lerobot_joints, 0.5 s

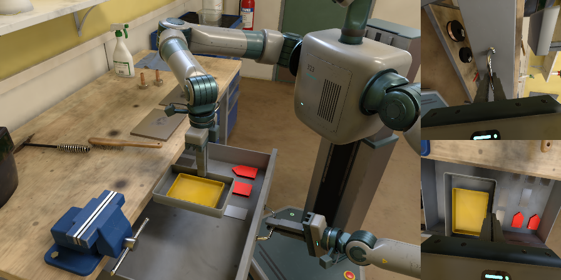R joints 102 16 -98 103 -80 83 -49, 543 6 215, 0 -1 -100, -71 -71 1, 3. L joints 1 69 -52 132 20 0 113, 381 151 49, 45 -84 -30, 22 -22 95, 11. Torso joints 663. Camera 835 642 805, -37 -74 -57, -90 45 0
{"right_j1.pos": 101.8, "right_j2.pos": 15.9, "right_j3.pos": -98.3, "right_j4.pos": 103.3, "right_j5.pos": -80.1, "right_j6.pos": 82.8, "right_j7.pos": -49.1, "right_grip.pos": 2, "left_j1.pos": 0.9, "left_j2.pos": 69.4, "left_j3.pos": -52.4, "left_j4.pos": 132.3, "left_j5.pos": 19.6, "left_j6.pos": 0.2, "left_j7.pos": 112.7, "left_grip.pos": 9, "t1.pos": 663.0}

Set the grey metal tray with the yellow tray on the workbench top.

{"right_j1.pos": 102.4, "right_j2.pos": 17.5, "right_j3.pos": -97.8, "right_j4.pos": 103.2, "right_j5.pos": -79.6, "right_j6.pos": 83.5, "right_j7.pos": -50.7, "right_grip.pos": 0, "left_j1.pos": 0.6, "left_j2.pos": 69.4, "left_j3.pos": -52.1, "left_j4.pos": 132.5, "left_j5.pos": 19.7, "left_j6.pos": 0.4, "left_j7.pos": 112.8, "left_grip.pos": 0, "t1.pos": 663.4}
